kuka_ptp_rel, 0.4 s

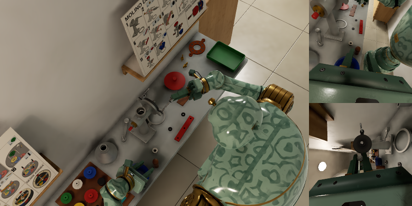R joints 6 34 -9 119 -78 46 -4, 458 -130 949, 46 89 8, 18 0 -98, 14. L joints 41 76 -43 129 -81 63 -75, 366 182 934, -1 -79 -61, -100 1 0, 39. Torso joints 267. Base. Camera -12 465 2315, 34 -34 -88, -79 -61 -7

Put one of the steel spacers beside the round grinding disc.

R: PTP_REL {A1 0.44, A2 -0.29, A3 -0.96, A4 0.30, A5 -0.83, A6 -0.89, A7 0.96}
R: GRIP(0.2)
